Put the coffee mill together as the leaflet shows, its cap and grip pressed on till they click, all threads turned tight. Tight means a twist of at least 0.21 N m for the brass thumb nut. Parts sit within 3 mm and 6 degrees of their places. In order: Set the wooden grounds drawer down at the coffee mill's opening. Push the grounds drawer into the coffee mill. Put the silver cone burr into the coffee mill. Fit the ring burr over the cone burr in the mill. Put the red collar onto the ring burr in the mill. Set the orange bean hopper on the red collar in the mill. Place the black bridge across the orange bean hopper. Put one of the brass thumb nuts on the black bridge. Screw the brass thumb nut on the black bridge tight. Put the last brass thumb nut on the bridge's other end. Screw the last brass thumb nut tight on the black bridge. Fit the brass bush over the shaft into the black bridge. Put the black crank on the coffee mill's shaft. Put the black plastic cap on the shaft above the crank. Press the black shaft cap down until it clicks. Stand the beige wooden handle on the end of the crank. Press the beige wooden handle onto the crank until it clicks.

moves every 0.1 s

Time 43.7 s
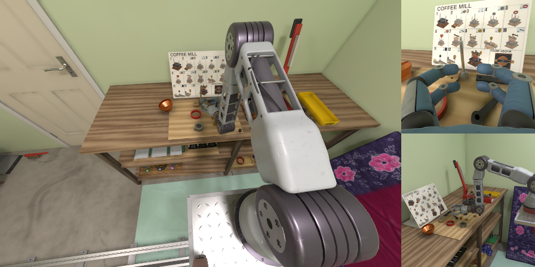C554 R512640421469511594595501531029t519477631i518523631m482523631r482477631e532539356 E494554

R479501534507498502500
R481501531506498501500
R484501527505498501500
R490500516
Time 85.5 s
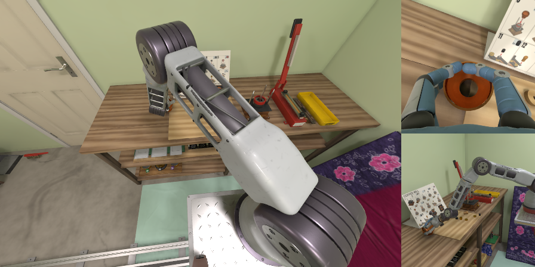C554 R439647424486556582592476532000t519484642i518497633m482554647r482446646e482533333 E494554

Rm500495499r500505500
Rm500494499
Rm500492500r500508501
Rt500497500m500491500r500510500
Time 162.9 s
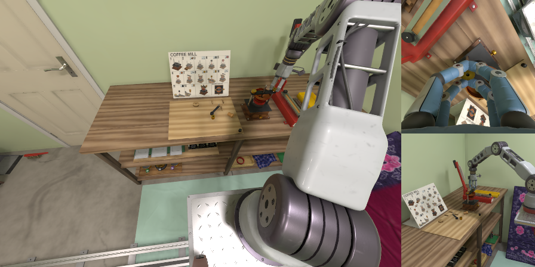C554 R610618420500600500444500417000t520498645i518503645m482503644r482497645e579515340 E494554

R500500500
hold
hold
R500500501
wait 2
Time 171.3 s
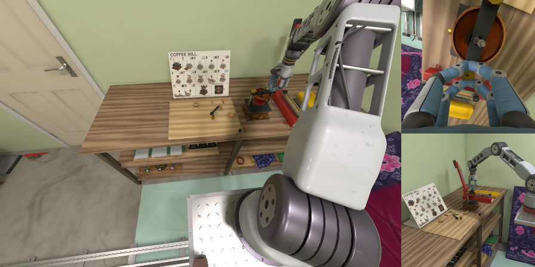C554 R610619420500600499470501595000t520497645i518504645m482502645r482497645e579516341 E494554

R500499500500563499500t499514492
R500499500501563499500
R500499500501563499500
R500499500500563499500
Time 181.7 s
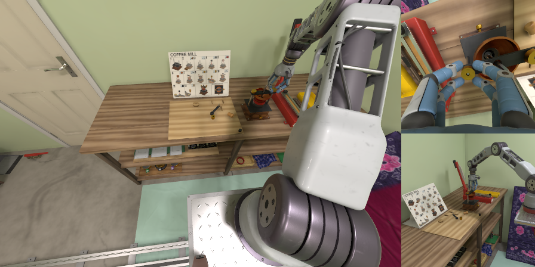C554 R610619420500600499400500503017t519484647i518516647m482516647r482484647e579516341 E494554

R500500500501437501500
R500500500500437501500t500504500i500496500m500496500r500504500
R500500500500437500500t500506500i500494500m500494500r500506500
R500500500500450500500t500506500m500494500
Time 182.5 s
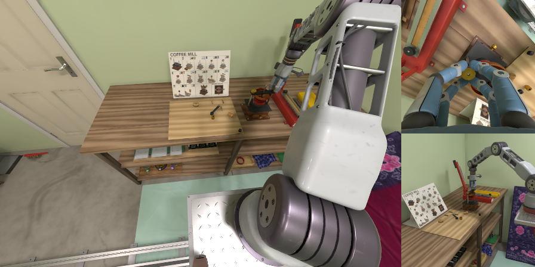C554 R610619420500600500420500440002t519492647i518510647m482509647r482494647e579515341 E494554

R500501500500562499500t500513494i500481491m500481491r500517491
R500500500500563499500t500515493i500478489m500478489r500519489
R500499501500563499500t499515493i500478489m500478488r500521489
R500499501500563499500t499516492i500476487m500476487r500523487
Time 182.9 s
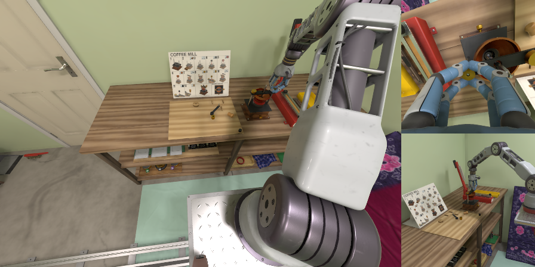C554 R610619420500600499401500514000t519496646i518507646m482506646r482495646e579515341 E494554

R500499501500563499500
R500499501500564499500
R500499501500564499500
R500499500500563499500
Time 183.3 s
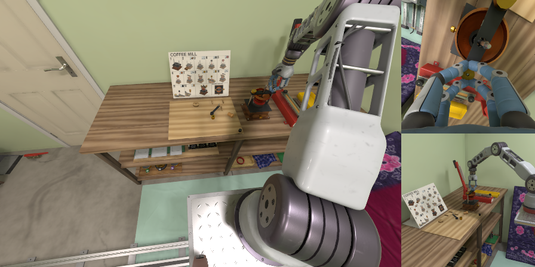C554 R610619420500600499459501591000t519496646i518507646m482503645r482497645e579516341 E494554

R500499500500563499500
R500499500500563499500
R500499500500563499500
R500499500501563499500
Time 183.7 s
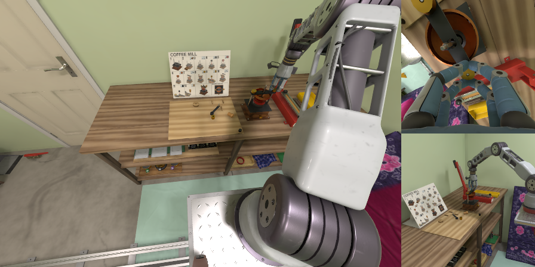C554 R610619420500600499546501589000t519496646i518507646m482503645r482497645e579516341 E494554

R499499500501564499500
R499499501500564499500
R499500501500563499500
R499499501500563499500
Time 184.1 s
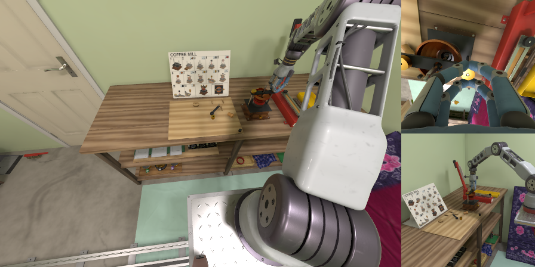C554 R610619420500600500595500530000t519496646i518507646m482503646r482497645e579515341 E494554

R500499501500563499500
R500500501500563499500i500476487m500478487
R500499501500563499500
R500499502500563499500
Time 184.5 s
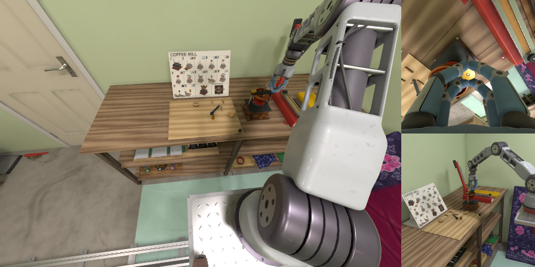C554 R610619419500600500576500436000t519496646i518507646m482504646r482497645e579515340 E494554

R500500502500563499500
R500500501500564499500t499513493i500478489m500481489r500518490
R500499501500564499500t499503497i500490495m500493495r500506496
R500499501500550499500t499492500i500504499m500507499r500492501
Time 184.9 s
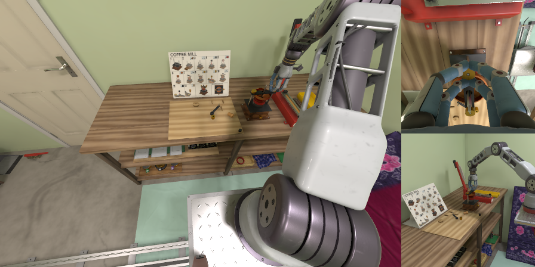C554 R610619420500600499498499400000t519495646i518507646m482504646r482498644e579515341 E494554

R500500501500526500500t499488501i500509500m500512501r500486502
Rt499488502i500510501m500513502r500484503
Rt499492501i500508501m500511501r500486502
Rt500498500i500503500m500504500r500495500
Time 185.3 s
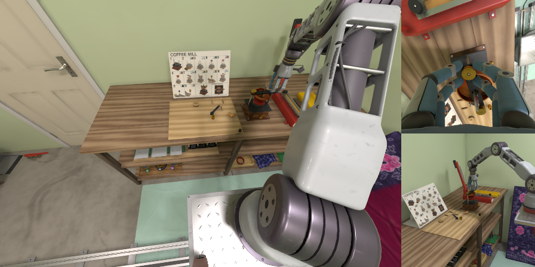C554 R610619420500600500485500401019t518482647i518517647m482518647r482482647e579515341 E494554

Rt500501500i500499500m500499500r500501500
R500500500500496500500m500498500
R500500500500476500500i500499500
R500500500500453500500
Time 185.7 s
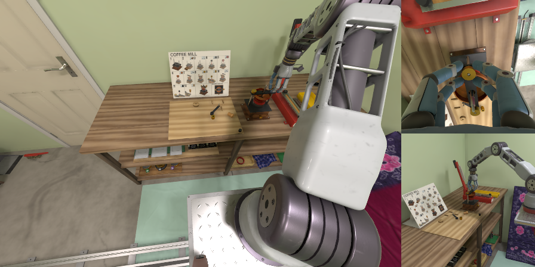C554 R610619420500600500507500400016t518484647i518516646m482516647r482484647e579516341 E494554

R500500500500441501500
R500500500500439501500
R501500500500439501500
R500500500500439501500
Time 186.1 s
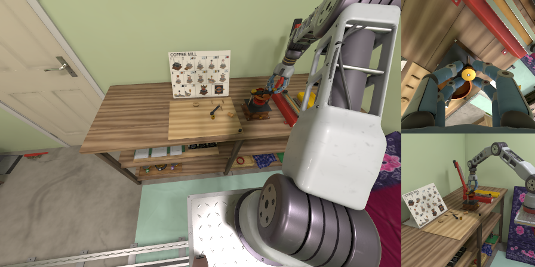C554 R610619420500600499581500441016t518484647i518516646m482516647r482484647e579516341 E494554

R500500500500439501500
R500500500500438501500
R500500500500438501500
R500500500500439501500
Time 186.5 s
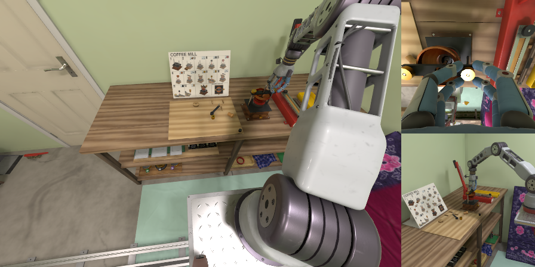C554 R610619420500600499597500524016t518484647i518516646m482516647r482484647e579516341 E494554

R500500500500439501500
R500500500500439501500
R500500500500439501500
R500500500500438501500
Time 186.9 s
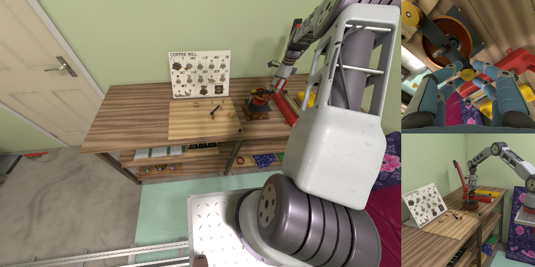C554 R610619420500600499544501590016t518484647i518516646m482516647r482484647e579516341 E494554

R500499500500438501500
R500500500500439501500t500503500i500499500m500498500r500502500
R500500500500439501500t500506500i500495500m500495500r500505500
R500500500500443501500t500506500r500505500
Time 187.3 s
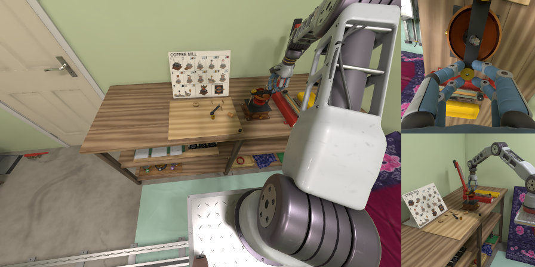C554 R610619420500600499460501592010t518488647i518514647m482514647r482487647e579516341 E494554

R500500500500463501500t500506500i500495500m500495500r500506500
R500500500500489500500t500501500i500495500m500495500r500506500
R501500500500521500500i500495500m500495500r500506500
R500500500500546499500i500495500m500495500r500506499
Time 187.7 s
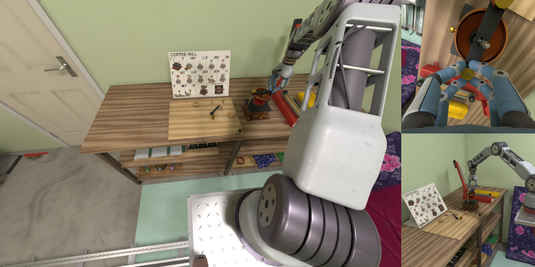C554 R610619420500600500459500591004t519489647i518509647m482509647r482492647e579515341 E494554

R500500500500559499500t500503499i500499499m500498499r500503499
R500500500500561499500t500510496i500490495m500490495r500511495
R500500500500562499500t500516493i500481490m500481490r500520489
R500500500500562499500t500518491i500477487m500476487r500524486
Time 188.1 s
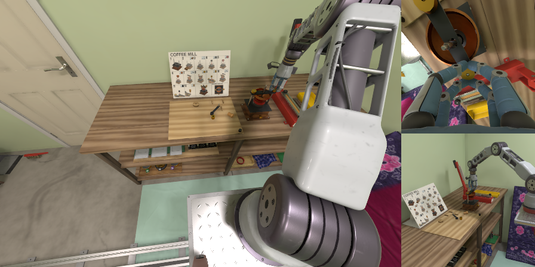C554 R610619420500600499543501590000t519494646i518506645m482503645r482498645e579516341 E494554

R500499500500561499500
R499499500500561499500i500478488
R499499501500562499500
R499499501500562499500
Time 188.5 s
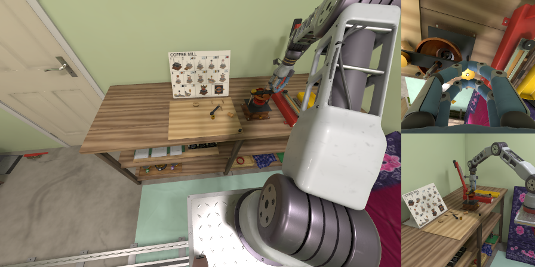C554 R610619420500600499597500524000t519495646i518506645m482503645r482498645e579516341 E494554

R499499501500561499500
R499499501500561499500
R500499501500561499500
R500499501500562499500
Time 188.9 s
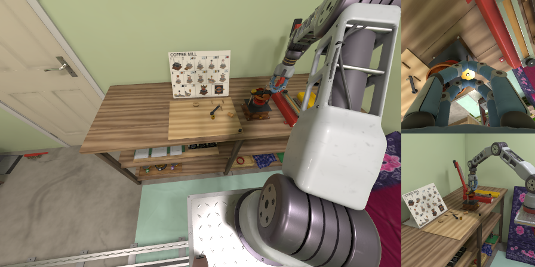C554 R610619419500600499581500442000t519495646i518506645m482503645r482498645e579516341 E494554

R500499502500562499500
R500499502500561499500m500480489
R500499502500561499500t499509495i500485492m500487493r500513493
R500499501500558499500t499498499i500499498m500501498r500498499
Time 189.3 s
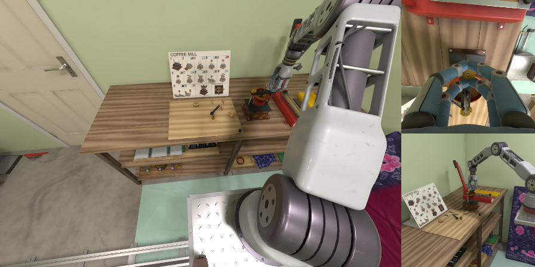C554 R610619420500600499508499400000t519494646i518506646m482505645r482498645e579516341 E494554

R500499501500538499500t499490501i500509501m500510501r500487502
Rt499490501i500511501m500512501r500484502
Rt500491501i500511502m500512502r500483503
R500500500500500500500t500496501i500507501m500505501
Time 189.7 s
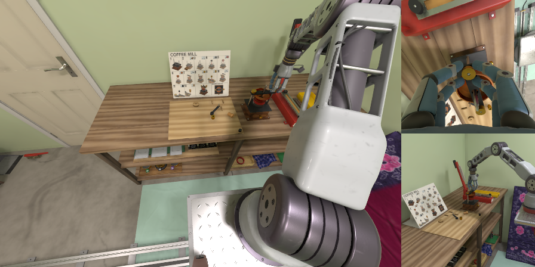C554 R610619420500600499485499401018t518483647i518517647m482517646r482483646e579516341 E494554

R500501500t500499500i500501500r500498500
R500500500500498500500t500501500m500499500r500502500
R500500500500487500500i500498500
R500500500500476500500t500501500
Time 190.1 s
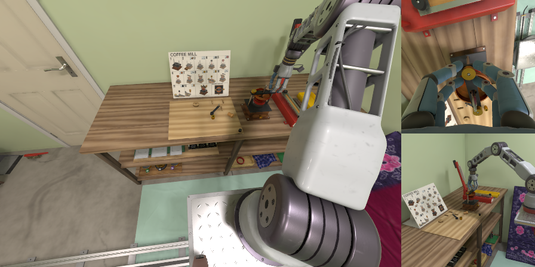C554 R610619420500600499497499400017t518483647i518517647m482517647r482483647e579516341 E494554

R500501500500470501500
R500501500500466501500
R500500500500456501500
R499500500500445501500
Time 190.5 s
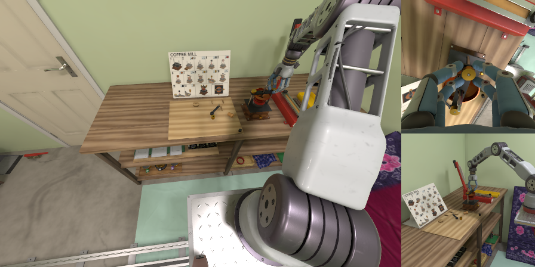C554 R610619420500600499550499414016t518484647i518516647m482516647r482484647e579516341 E494554

R500500500500439501500
R500500500501437501500
R500500500501436501500
R500500500500437501500t500498500i500502500m500501500r500498500
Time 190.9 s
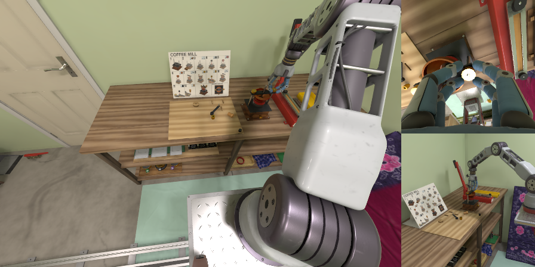C554 R610619420500600500599500486016t518484647i518516647m482516647r482484647e579515341 E494554

R500500500500437501500t500495500i500505500m500505500r500495500
R500500500500437501500t500492500i500508500m500508500r500492500
R500499500500437501500t500491500i500509500m500509500r500491500
R501500500500437501500t500494500
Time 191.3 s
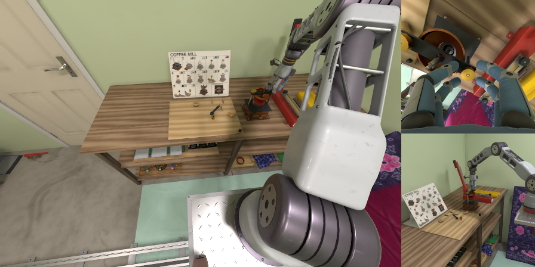C554 R610619420500600499573501568034t518474647i518525647m482525647r482475647e579516341 E494554

R504500499500437501500
R508500499500438501500
R510500503500438501500
R510500506500440501500
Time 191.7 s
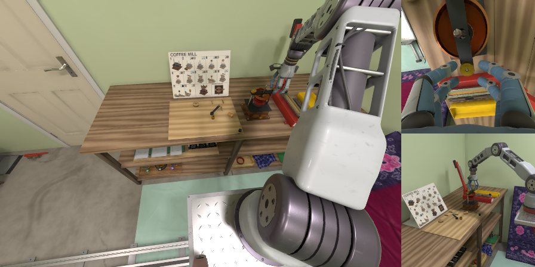C554 R612619420500600499505501600038t518473647i518527647m482527647r482473647e581517341 E494554

R506500506500452501500
R501500504500466500500t500502500i500498500m500498500r500502500
R499501502500482500500t500505500i500494500m500495500r500505500
Rt500505500m500495500
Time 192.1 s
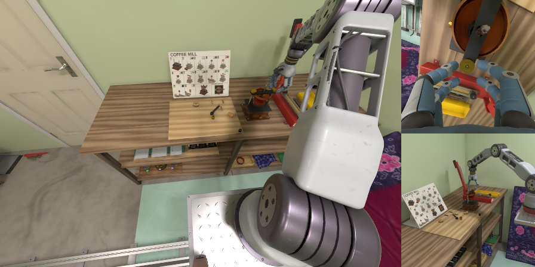C554 R614619422500600499453501588031t518476647i518524647m482524647r482476647e581519342 E494554

Rt500505500i500494500m500495500r500505500
Rt500505500i500494500m500495500r500505500
Rt500503500i500494500m500495500r500505500
Rt500500499i500499500m500495500r500505500
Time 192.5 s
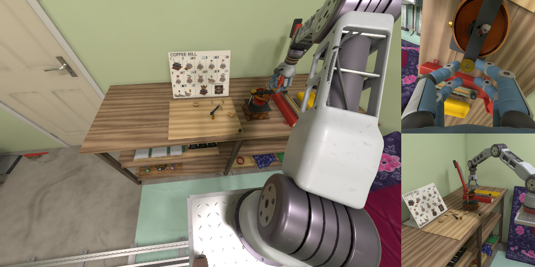C554 R614619422500600499454501589024t518479647i518519648m482518647r482482647e581519342 E494554

Rt500500499m500495500r500505500
Rm500495500r500505500
Rm500495500r500505500
Ri500499499m500495500r500505500
